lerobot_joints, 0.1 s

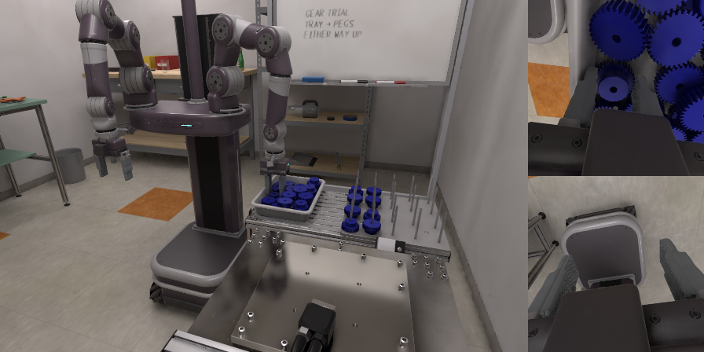R joints -17 18 41 111 0 11 17, 333 -106 131, 0 0 -100, 0 -100 0, 94. L joints 78 12 79 96 0 -7 99, 100 380 30, 0 0 -100, 5 100 0, 41. Torso joints 580. Base. Camera 1087 691 524, -87 -31 -39, -33 94 -2
{"right_j1.pos": -16.8, "right_j2.pos": 17.6, "right_j3.pos": 40.6, "right_j4.pos": 111.3, "right_j5.pos": 0.2, "right_j6.pos": 10.5, "right_j7.pos": 16.6, "right_grip.pos": 100, "left_j1.pos": 78.2, "left_j2.pos": 11.9, "left_j3.pos": 79.1, "left_j4.pos": 95.7, "left_j5.pos": 0.2, "left_j6.pos": -6.9, "left_j7.pos": 98.6, "left_grip.pos": 43, "t1.pos": 579.8, "forward.pos": 0.0, "left.pos": 0.0, "turn_left.pos": 0.0}

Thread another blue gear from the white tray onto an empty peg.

{"right_j1.pos": -16.8, "right_j2.pos": 17.6, "right_j3.pos": 40.6, "right_j4.pos": 111.3, "right_j5.pos": 0.0, "right_j6.pos": 10.5, "right_j7.pos": 16.8, "right_grip.pos": 100, "left_j1.pos": 78.1, "left_j2.pos": 13.3, "left_j3.pos": 79.8, "left_j4.pos": 94.3, "left_j5.pos": 0.1, "left_j6.pos": -8.0, "left_j7.pos": 98.8, "left_grip.pos": 44, "t1.pos": 579.8, "forward.pos": 0.1, "left.pos": 0.0, "turn_left.pos": 0.0}
